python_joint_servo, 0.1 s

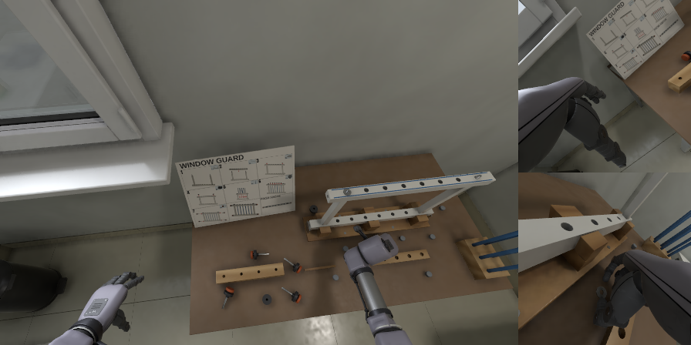R joints -4 13 69 -27 -59 89, 374 -474 3, 0 1 -100, 27 -96 0, 18, tips 15 23 109, 23 69 110, 5 44 74, -11 40 66, -27 38 59. L joints -47 39 138 8 -50 30, 271 336 208, 0 0 -100, -100 9 0, 96, tips 15 12 123, 26 -105 124, 5 -106 125, -16 -106 122, -40 -102 103. Torso joints 546. Base. Head -6 60. Camera 226 -7 923, 50 -6 -87, -11 -99 0
right.servo_j([-0.061, 0.223, 1.211, -0.468, -1.034, 1.554])
right.gripper.move(0.018)
right.move_thumb(0.015, 0.023, 0.109)
right.move_index(0.023, 0.069, 0.110)
right.move_middle(0.005, 0.044, 0.074)
right.move_ring(-0.011, 0.040, 0.066)
right.move_little(-0.027, 0.038, 0.059)
left.servo_j([-0.826, 0.675, 2.400, 0.132, -0.878, 0.521])
left.gripper.move(0.096)
left.move_thumb(0.015, 0.012, 0.123)
left.move_index(0.026, -0.105, 0.124)
left.move_middle(0.005, -0.106, 0.125)
left.move_ring(-0.016, -0.106, 0.122)
left.move_little(-0.040, -0.102, 0.103)
torso.move(0.546)
base.move(0.000, 0.000, 0.000)
head.move(-0.111, 1.046)

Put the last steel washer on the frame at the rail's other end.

right.servo_j([-0.058, 0.221, 1.193, -0.475, -1.020, 1.563])
right.move_thumb(0.015, 0.024, 0.109)
right.move_index(0.023, 0.070, 0.110)
right.move_little(-0.027, 0.037, 0.059)
